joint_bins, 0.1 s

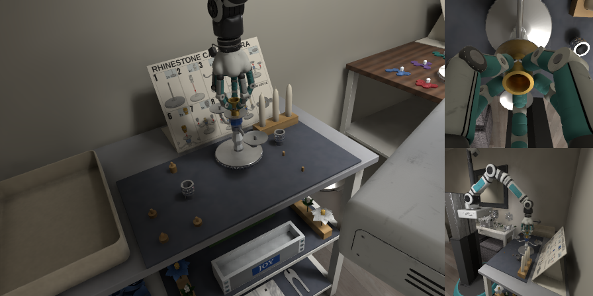R joints 10 45 89 0 46 147, 647 -100 1041, 0 0 -100, -92 -39 0, 30, tips 0 -23 146, 20 -9 146, 15 17 146, -13 19 146, -23 -6 146. Torso joints 859. Base. Camera 85 414 1437, 63 -50 -59, -68 -73 -10

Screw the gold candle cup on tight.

128 128 128 128 128 149 24 128 128 128 128 128 128 128 128 128 128 128 128 128 128 128 128 128 128 128
